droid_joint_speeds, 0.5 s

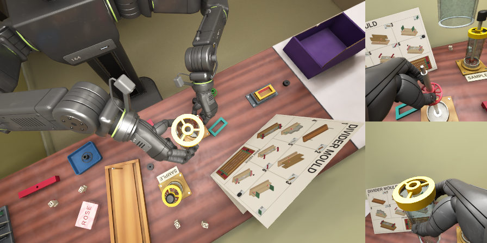R joints 108 4 -85 64 -98 45 -90, 625 177 343, 3 80 -59, 100 -4 0, 47, tips 12 9 104, 20 69 105, 5 69 106, -8 36 47, -18 35 43. L joints 89 68 -80 112 70 -61 76, 562 249 161, 13 -44 -89, -95 -31 1, 6, tips 13 -26 104, 13 -52 105, 5 -38 53, -8 -35 47, -18 -34 43. Torso joints 665. Base. Camera 687 144 696, -26 11 -96, 43 90 -2

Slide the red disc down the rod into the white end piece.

[0.00, 0.00, 0.00, 0.00, 0.00, 0.00, 0.00, 0.60, 0.000, 0.000, 0.000, 0.000, 0.000, 0.000, 0.000, 0.000, 0.000, 0.000, 0.000, 0.000, 0.000, 0.000, 0.000, -0.34, -0.01, -0.15, -0.02, -0.41, 0.35, 0.20, 1.00, 0.000, 0.000, 0.000, 0.000, 0.000, 0.000, 0.000, 0.000, 0.000, 0.000, 0.000, 0.000, 0.000, 0.000, 0.000, -0.001, 0.000, 0.000, 0.000]
